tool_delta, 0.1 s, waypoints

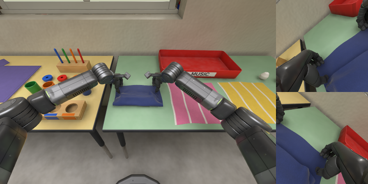R 108 493 490, -7 100 0, -11 0 99, 38, tips 15 20 124, 21 73 125, 4 73 125, -13 74 122, -28 76 109. L -112 494 484, 7 100 0, -10 0 -99, 38, tips 15 -21 124, 21 -74 125, 4 -74 125, -12 -74 121, -28 -76 109. Base. Head 0 40. Camera 512, 0 74 68, 100 0 0

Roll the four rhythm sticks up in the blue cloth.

R500500506500500500499t500501500i500500500m500500500r500501500l500500500 L500500506500500500499t500500500i500501500m500499500r500499500l500500500 B500500500 E504500
